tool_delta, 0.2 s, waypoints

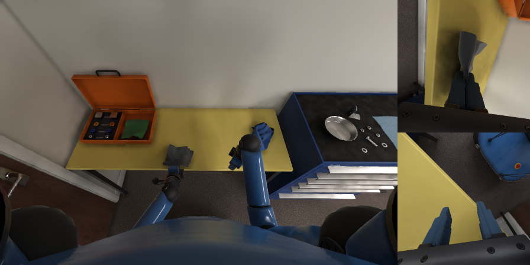R 174 769 312, -8 100 5, -54 0 -84, 46. L -118 837 343, 0 56 83, 0 -83 56, 6. Base. Head 0 57. Camera 887, 0 84 54, 100 0 0

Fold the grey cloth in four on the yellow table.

R500500500 L500487496493500500498 B500500500
